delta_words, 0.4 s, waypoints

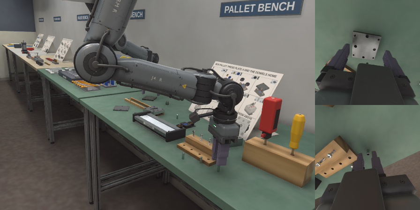R 201 363 663, 0 100 0, 20 0 -98, 22. L -27 368 1473, 0 100 0, 96 0 -29, 88. Base. Camera 408, 1 29 96, 100 -4 0

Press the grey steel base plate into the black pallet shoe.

R near 1 tipaway 0 L left 2 down 5 away 3 tipaway 0 B500500500
